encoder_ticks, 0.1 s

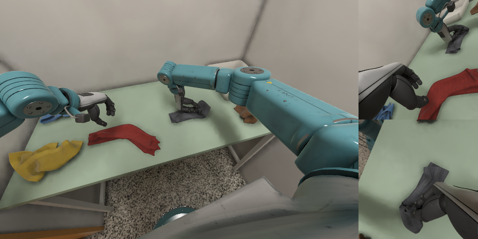R joints 84 20 -87 62 66 -104 -27, 523 -267 843, -32 -83 -45, 16 42 -89, 0, tips 14 36 125, 21 50 126, 4 49 126. L joints 84 41 -74 113 58 -70 40, 523 103 943, 0 0 -100, -85 53 0, 32, tips 15 -23 124, 21 -71 125, 4 -70 125. Torso joints 258. Base. Head -22 52. Camera 158 -28 1305, 57 -23 -79, -38 -93 0
2998,2280,1060,2754,2801,864,1738,0,14,36,125,21,50,126,4,49,126,3002,2516,1206,3332,2708,1249,2498,32,15,-23,124,21,-71,125,4,-70,125,258,0,0,2048,1797,2640

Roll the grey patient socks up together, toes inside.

2999,2281,1061,2756,2802,863,1739,0,16,51,120,21,41,123,4,47,124,3002,2516,1206,3332,2708,1249,2498,32,15,-23,124,21,-71,125,4,-71,126,258,0,0,2048,1799,2640
